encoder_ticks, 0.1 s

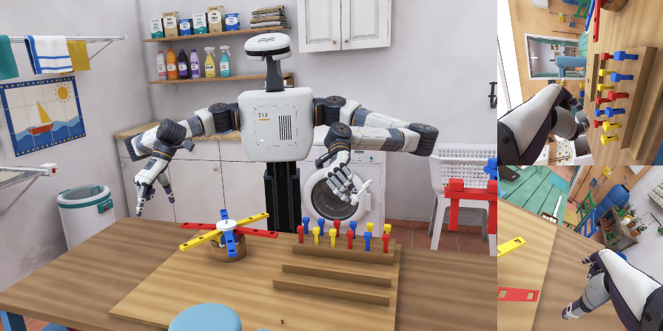R joints 72 55 -60 104 47 -97 73, 600 -330 155, 1 2 -100, 82 -57 0, 70, tips 16 -11 123, 15 105 124, 6 43 75, -10 40 66, -22 39 59. L joints 66 55 -67 126 23 -76 16, 580 228 157, 53 49 -70, -76 64 -12, 11, tips 15 -28 124, 15 -65 125, 7 -45 62, -10 -43 56, -22 -42 51. Torso joints 717. Base. Camera 1635 104 570, -95 -14 -28, -12 99 -8
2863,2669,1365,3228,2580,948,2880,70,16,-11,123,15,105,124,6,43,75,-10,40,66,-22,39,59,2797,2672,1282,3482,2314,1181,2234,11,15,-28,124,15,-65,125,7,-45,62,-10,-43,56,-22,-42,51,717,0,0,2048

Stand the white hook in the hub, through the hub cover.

2856,2698,1388,3184,2687,1128,2579,71,16,-11,123,15,104,124,6,43,75,-10,40,66,-21,39,59,2815,2534,1217,3456,2197,1092,2217,0,16,-44,119,18,-49,120,7,-45,62,-11,-43,56,-22,-42,51,718,0,0,2048
